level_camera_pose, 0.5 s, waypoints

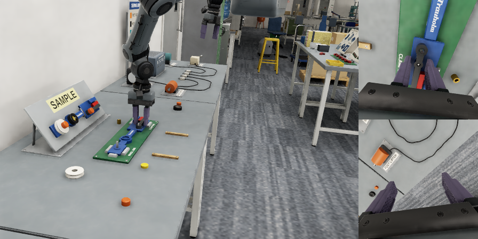R 179 202 1983, -9 100 0, 71 6 70, 94. L -122 473 1285, 0 100 0, -98 0 18, 31. Base. Camera 508, 2 33 94, 100 -6 0
R545550746491600500571506570094 L469618571500600500402500518031 B500500500

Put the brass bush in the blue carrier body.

L463606578489599490409494541040
